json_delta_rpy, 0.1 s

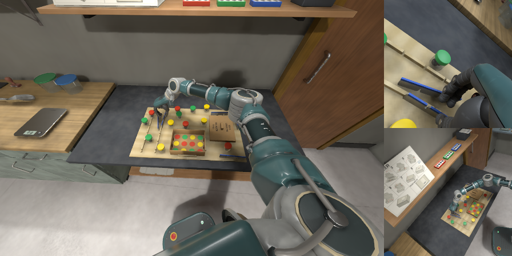R 675 -59 61, 1 0 -100, 45 89 0, 16, tips 15 32 125, 24 62 126, 6 63 125, -10 40 66, -22 39 60. Base. Head -21 52. Camera 125 -30 608, 57 -22 -79, -36 -93 0

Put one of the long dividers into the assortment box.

{"arm": {"position": {"x": 0.2, "y": 0.5, "z": -5.0}, "grip": 0.07, "thumb": {"thumb_x": 0.1, "thumb_y": 2.0, "thumb_z": 0.1}, "index": {"index_x": 0.1, "index_y": -3.4, "index_z": 0.1}, "middle": {"middle_x": 0.0, "middle_y": -2.5, "middle_z": 0.1}}}
